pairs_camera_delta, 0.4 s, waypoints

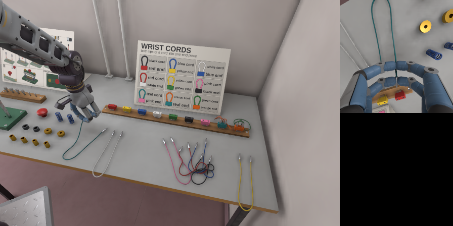R -330 20 786, -1 72 70, -84 -38 38, 0, tips 18 -7 131, 18 5 131, -18 9 130, -18 -9 131. Camera 622, 3 -74 -67

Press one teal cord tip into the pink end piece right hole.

position x=+1 y=-19 z=-17 rotation rx=-0.1 ry=+0.0 rz=+0.0 thumb thumb_x=+0 thumb_y=+12 thumb_z=-9 index index_x=+0 index_y=-20 index_z=-15 middle middle_x=+0 middle_y=-20 middle_z=-14 ring ring_x=+0 ring_y=+20 ring_z=-14
